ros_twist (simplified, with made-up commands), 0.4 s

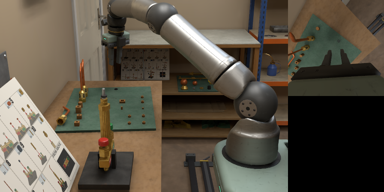R 498 -534 143, 10 -9 -99, -70 -72 0, 29. Base. Camera 291 985 549, 5 -94 -35, -100 -5 -2

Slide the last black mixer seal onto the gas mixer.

twist: {linear: {x: 0.012, y: -0.062, z: -0.197}, angular: {x: 0.00, y: 0.00, z: 0.00}}
gripper: {position: 0.029}
cmd_vel: {linear: {x: 0.000, y: 0.000}, angular: {z: 0.000}}
